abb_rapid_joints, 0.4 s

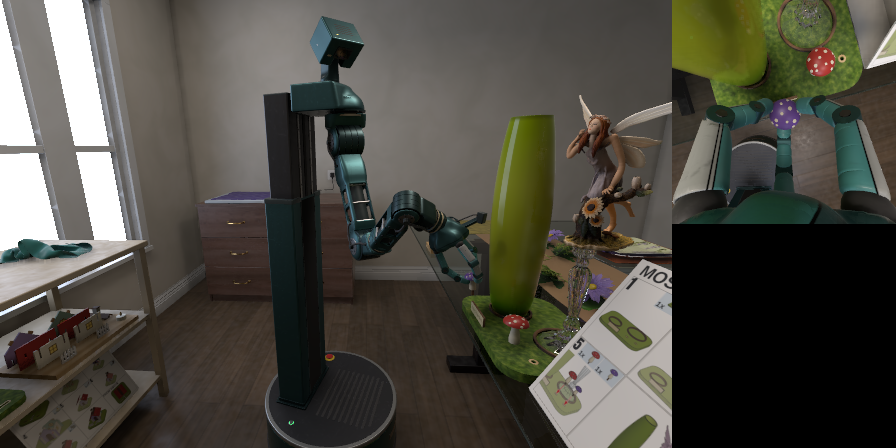R joints 49 20 113 67 -107 98, 474 -222 140, 54 -2 -84, -44 -86 -26, 25, tips 0 -23 152, 22 13 152, -12 7 152. Torso joints 597. Base. Camera 415 -1021 458, -34 91 -24, 94 34 -2
MoveAbsJ [49.4,20.3,112.5,66.7,-107.0,97.9], vmax, fine, tool0;
g_MoveTo 24.8;
Set_thumb [0.0,-23.3,152.2];
Set_index [21.8,12.6,152.1];
Set_middle [-11.8,6.8,152.1];
Set_torso [597.4];
Set_base [0.0,0.0,0.0];

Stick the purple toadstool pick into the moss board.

MoveAbsJ [50.9,31.0,94.1,60.6,-98.1,93.8], vmax, fine, tool0;
g_MoveTo 10.3;
Set_thumb [0.0,-11.1,147.0];
Set_index [5.5,2.7,144.6];
Set_middle [3.3,-0.2,144.0];
